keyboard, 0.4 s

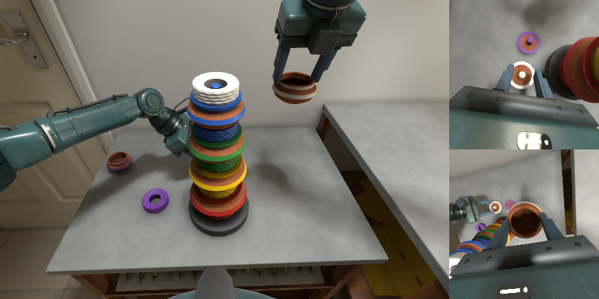R 135 169 396, -2 95 33, 100 0 7, 64. L -57 427 451, 59 81 3, 4 0 -100, 42. Base. Camera 492, 0 67 74, 100 0 0

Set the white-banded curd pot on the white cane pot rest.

R> a51 r73 s29 q5 x10
